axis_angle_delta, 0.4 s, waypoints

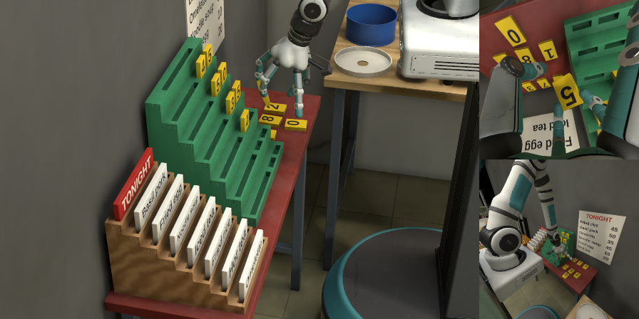R 458 23 165, 35 0 -94, 90 28 34, 67, tips 0 -41 146, 113 -36 129, 26 34 147, -26 33 147, -113 -37 129. Base. Camera 287 1773 1191, 12 -81 -58, -99 -14 -1

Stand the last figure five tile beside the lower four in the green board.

position: 1.6 6.0 0.8; rotation: 0.29 -0.33 -0.90 16.7; gripper: 5.2; thumb: 0.0 0.0 0.0; index: 0.0 0.0 0.0; middle: -0.9 -0.2 -0.2; ring: 0.9 -0.1 -0.2; little: 0.0 0.0 0.0
